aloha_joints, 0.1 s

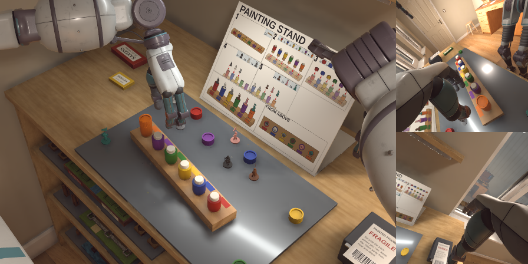R joints 106 55 -91 115 54 -74 72, 705 -207 401, 12 1 -99, 99 -10 12, 119, tips 21 -14 152, 30 130 154, 6 130 155. L joints 56 55 -54 87 103 -79 -77, 623 323 117, -1 1 -100, 13 99 1, 56, tips 22 -20 153, 34 -96 154, 9 -96 154. Torso joints 560. Camera 55 -473 997, 46 55 -70, 76 -65 0
[0.984, 0.955, -0.935, 1.511, 1.793, -1.384, -1.343, 0.47, 0.022, -0.020, 0.153, 0.034, -0.096, 0.154, 0.009, -0.096, 0.154, 1.841, 0.963, -1.595, 2.015, 0.950, -1.298, 1.251, 1.00, 0.021, -0.014, 0.152, 0.030, 0.130, 0.154, 0.006, 0.130, 0.155, 0.560]

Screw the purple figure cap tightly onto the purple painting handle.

[0.917, 0.999, -0.914, 1.605, 1.686, -1.110, -0.961, 0.47, 0.022, -0.020, 0.153, 0.034, -0.096, 0.154, 0.009, -0.096, 0.154, 1.839, 0.962, -1.597, 2.013, 0.949, -1.297, 1.251, 1.00, 0.021, -0.014, 0.152, 0.030, 0.130, 0.154, 0.006, 0.130, 0.155, 0.561]
